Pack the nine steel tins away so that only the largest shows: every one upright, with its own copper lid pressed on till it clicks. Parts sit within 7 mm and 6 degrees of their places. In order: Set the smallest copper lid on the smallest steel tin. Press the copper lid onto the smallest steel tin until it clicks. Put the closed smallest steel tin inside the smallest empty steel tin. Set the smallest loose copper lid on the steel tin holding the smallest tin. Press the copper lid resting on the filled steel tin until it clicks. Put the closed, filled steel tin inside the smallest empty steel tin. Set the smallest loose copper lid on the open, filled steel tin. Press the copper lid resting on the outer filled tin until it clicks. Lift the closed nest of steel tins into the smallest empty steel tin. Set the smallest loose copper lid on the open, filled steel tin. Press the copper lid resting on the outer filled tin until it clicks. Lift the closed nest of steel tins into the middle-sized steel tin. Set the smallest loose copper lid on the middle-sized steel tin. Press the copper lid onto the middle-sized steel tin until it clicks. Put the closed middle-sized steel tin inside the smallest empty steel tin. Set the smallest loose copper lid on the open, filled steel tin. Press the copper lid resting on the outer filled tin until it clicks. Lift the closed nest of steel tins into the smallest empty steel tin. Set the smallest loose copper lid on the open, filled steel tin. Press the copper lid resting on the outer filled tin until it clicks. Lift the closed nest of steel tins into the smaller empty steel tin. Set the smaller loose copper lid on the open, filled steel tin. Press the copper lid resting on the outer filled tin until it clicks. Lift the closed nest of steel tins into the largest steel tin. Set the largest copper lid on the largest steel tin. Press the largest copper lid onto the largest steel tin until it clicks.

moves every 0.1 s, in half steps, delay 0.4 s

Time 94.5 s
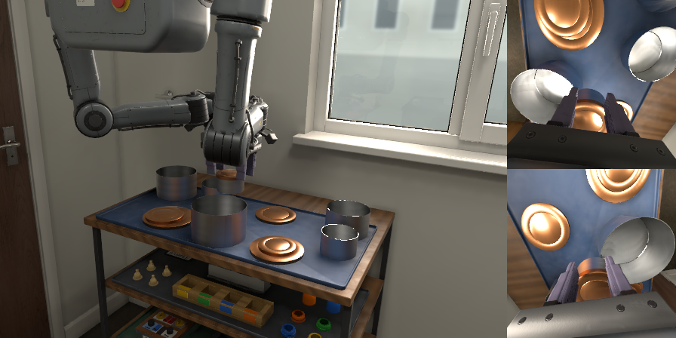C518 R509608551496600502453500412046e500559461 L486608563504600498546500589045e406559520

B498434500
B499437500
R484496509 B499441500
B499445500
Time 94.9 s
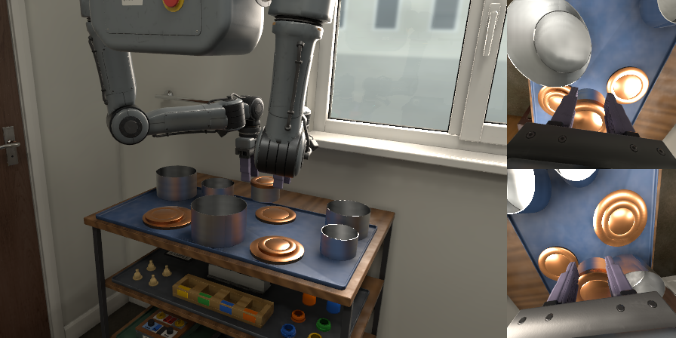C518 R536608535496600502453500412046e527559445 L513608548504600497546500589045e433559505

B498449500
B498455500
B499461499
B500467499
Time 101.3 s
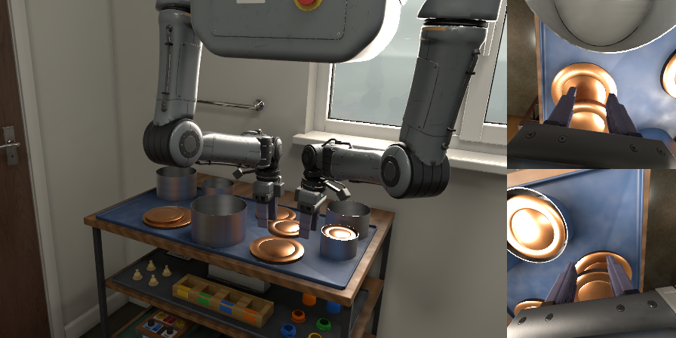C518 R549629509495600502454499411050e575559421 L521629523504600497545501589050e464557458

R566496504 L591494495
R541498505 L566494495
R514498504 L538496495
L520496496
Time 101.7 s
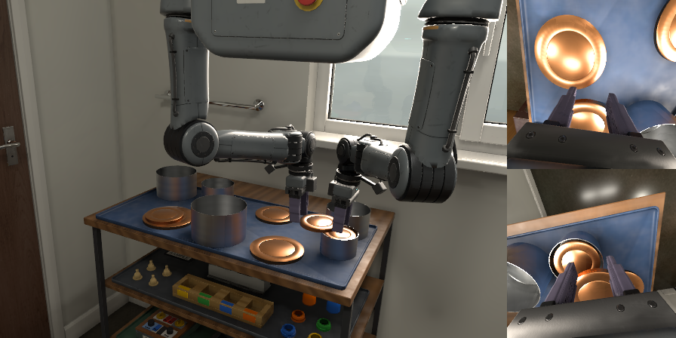C518 R574626510495600502453499411050e576559420 L547627524503600497546501589050e476559470

hold
hold
hold
R489502504505498502500 L512498493503500494500
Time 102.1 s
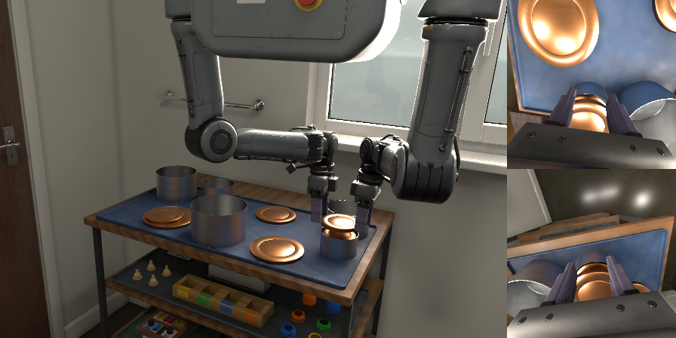C518 R581626510495600502453499412050e577559420 L554626524503600497546501589050e481558473

R488504502510496501500 L511500491508500493500e497500486
R486510499513496502500 L510504490512500493500
R487514501515498498500e509502470 L511508491514502492500
R485516502513498499500e511500474 L510510492511502491500
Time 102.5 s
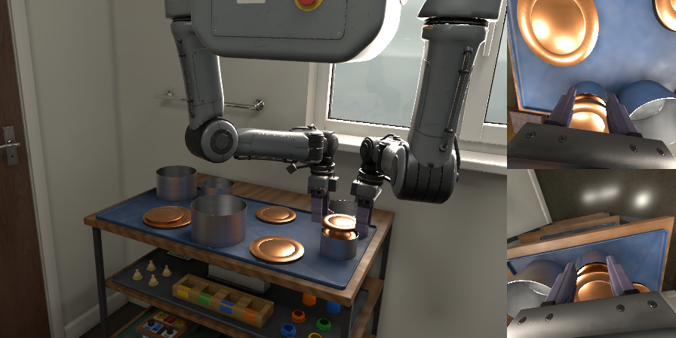C518 R581626510495600503453501412050e578559420 L554627524504600498546500589050e480558473

R488514502512496500500e509500484 L510512492509502491500
R489510504 L513510495
R489508504 L511508496
R488504507 L512502498
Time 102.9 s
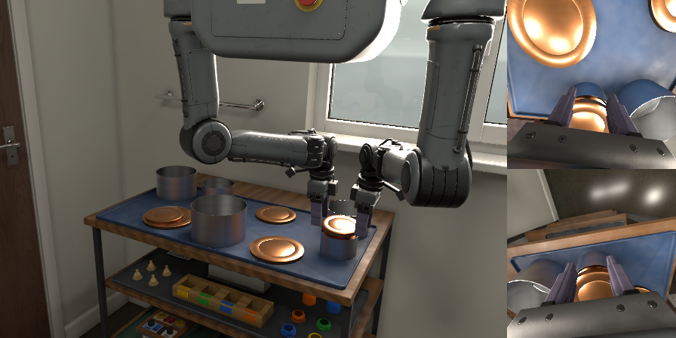C518 R581629509498599512453510412050e581559414 L554629523507600507546491589050e476559471

R489500509 L513498499
R490498510 L513496499
R490498510 L514496501
R491498509 L516498500
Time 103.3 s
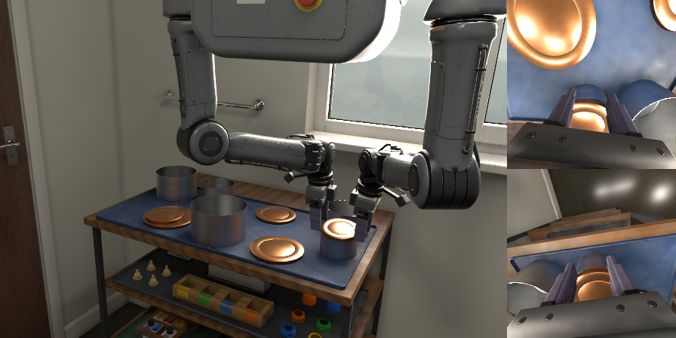C518 R581632509498599514454512412050e583559413 L554631523508599509546488588050e476559470

R491500509 L516498500498500496500
R491500509497498504500 L516498500495500498500
R490502510492498507500 L513500499491502500500
R490504510491498509500 L513502499489502501500
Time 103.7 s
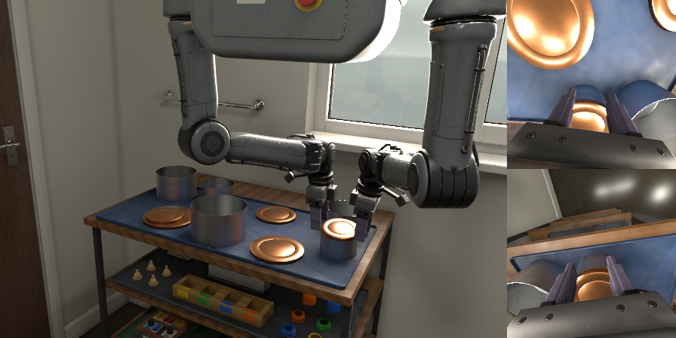C518 R581632510498599514454512412050e583559414 L554631524508599509545488588050e477559471

R490504508491498509500 L513504499489500501500
R489504506495498507500 L514502497491500500500
R488502507498498505500 L512502498
R488500507500498504500
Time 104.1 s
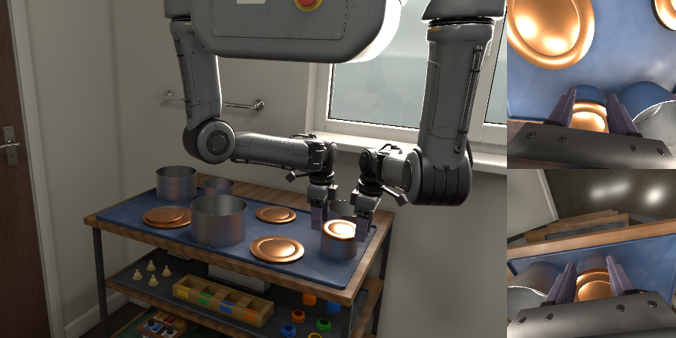C518 R582633511496600508453505412050e580559418 L555632524505600503546494589050e481559472

L513496495498500496500
L513496495
hold
R489498504 L511496496
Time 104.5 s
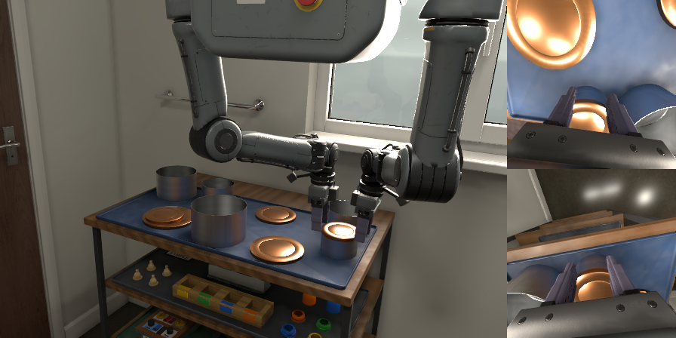C518 R582634511494600504453501411050e579559421 L555633525503600500546499589050e483558473

R498498501 L503496501
R505498497 L496496505
R507490496498498501500 L494492506498500496500
R503482496496500497500 L498486501495500496500
R491486505 L511490494
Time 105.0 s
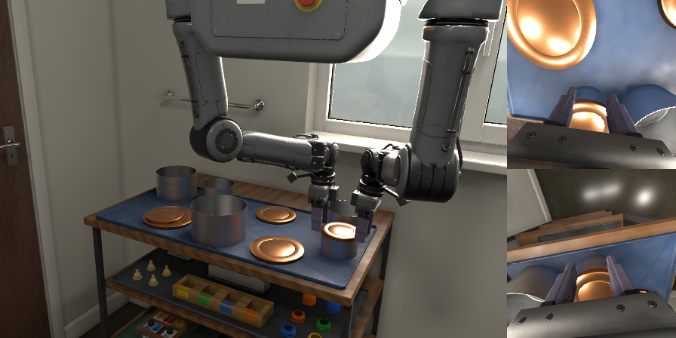C518 R582634511493600504454501411050e579559421 L555633525503600499546499589050e483558473

R482498508 L519498489
R488508507 L516508491
R496514502 L505516497
R500514500 L500516500
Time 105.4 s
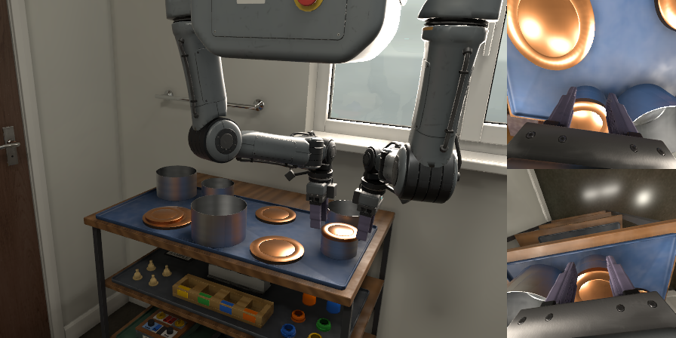C518 R582631511494600503454500411050e578559421 L554631525506600497546500589050e483558471

R500514500 L500512500
R499516498 L499514498
L500514500500500500500
R499516498
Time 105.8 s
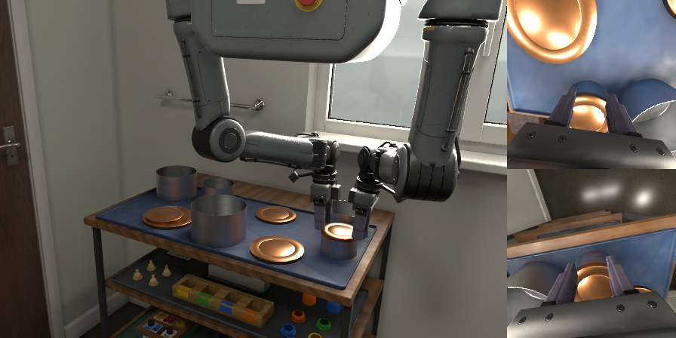C518 R580632512494600503454500411049e579559422 L557633524506600497546500589050e485558472

R499514498
R499508498 L499508498
R499502498 L499500498
R499494498 L499494498
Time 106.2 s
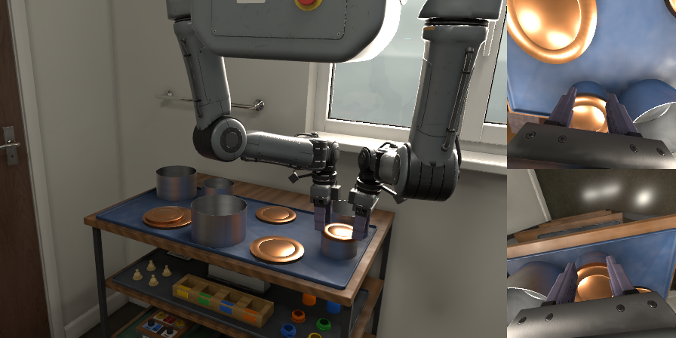C518 R580633512494600503454500411049e579559422 L557633524506600496546500589050e485558471

R502488499 L497488499
R513490495 L488490507
R523498487 L478496514
R517500489 L482500510
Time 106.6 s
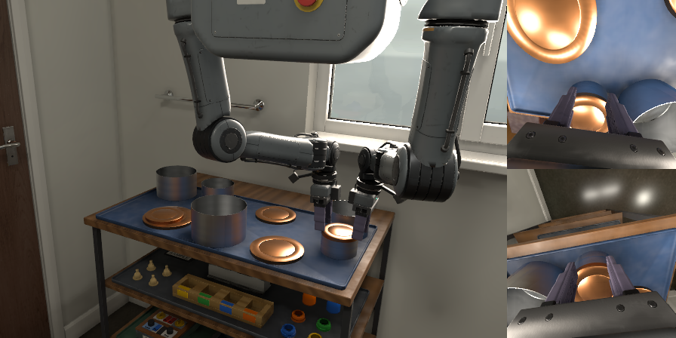C518 R580632512494600503454500411050e578559422 L557632524506600497546500589050e485558472

hold
hold
hold
R500508500 L497506499
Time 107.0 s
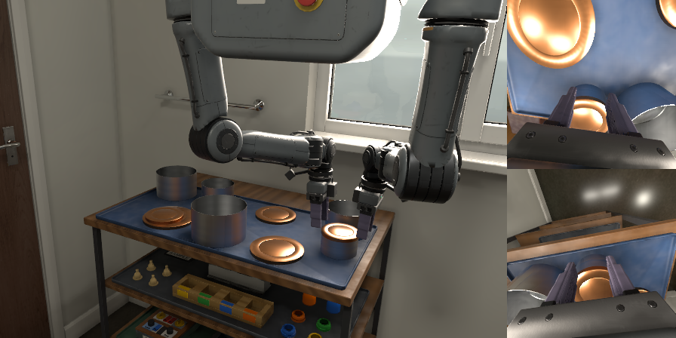C518 R583631510494600503454500411050e578559421 L554631525506600497546500589050e483558471

R500514500 L497512499
R500514500 L500514500
R498512501 L502512499
R494508506 L505508497
R489502506 L509502495
